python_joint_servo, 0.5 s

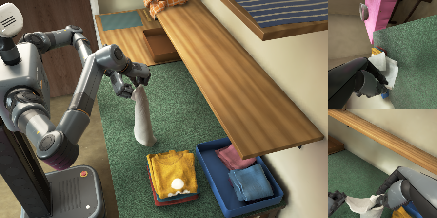R joints 60 88 -32 136 85 -74 68, 501 -153 332, -2 22 -97, 100 6 -1, 0, tips 16 37 124, 24 52 125, 6 45 63, -14 43 56. L joints 50 58 -62 137 37 -47 -29, 495 -27 171, 77 -13 -62, 26 96 13, 0, tips 15 -41 124, 24 -54 126, 6 -45 63, -14 -43 56. Torso joints 572. Base. Camera 337 -1094 1070, 20 71 -68, 96 -29 -2
right.servo_j([1.046, 1.538, -0.563, 2.374, 1.483, -1.292, 1.191])
right.gripper.move(0.000)
right.move_thumb(0.016, 0.037, 0.124)
right.move_index(0.024, 0.052, 0.125)
right.move_middle(0.006, 0.045, 0.063)
right.move_ring(-0.014, 0.043, 0.056)
left.servo_j([0.871, 1.013, -1.085, 2.393, 0.645, -0.824, -0.504])
left.gripper.move(0.000)
left.move_thumb(0.015, -0.041, 0.124)
left.move_index(0.024, -0.054, 0.126)
left.move_middle(0.006, -0.045, 0.063)
left.move_ring(-0.014, -0.043, 0.056)
torso.move(0.572)
base.move(0.000, 0.000, 0.000)

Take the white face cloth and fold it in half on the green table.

right.servo_j([0.903, 1.685, -0.470, 2.412, 1.601, -1.093, 1.143])
right.move_thumb(0.019, 0.056, 0.118)
right.move_index(0.022, 0.034, 0.117)
right.move_ring(-0.013, 0.043, 0.056)
left.servo_j([1.012, 1.143, -1.011, 2.449, 1.021, -0.904, -0.582])
left.move_thumb(0.019, -0.061, 0.118)
left.move_index(0.023, -0.035, 0.118)
left.move_ring(-0.013, -0.042, 0.057)
